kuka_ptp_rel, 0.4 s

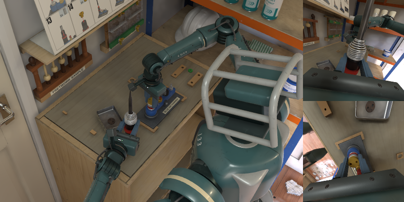R joints 105 37 -109 106 -80 78 -15, 436 -142 987, -1 0 -100, 99 -17 -1, 29. L joints 81 66 -100 133 44 6 31, 386 44 1089, 32 -94 -9, -95 -32 0, 35. Torso joints 418. Base. Camera -99 639 2101, 37 -54 -76, -80 -60 4

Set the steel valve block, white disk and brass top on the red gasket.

R: PTP_REL {A1 -0.77, A2 0.00, A3 -0.41, A4 0.11, A5 -0.85, A6 -0.72, A7 0.20}
R: GRIP(20.0)
L: GRIP(25.7)
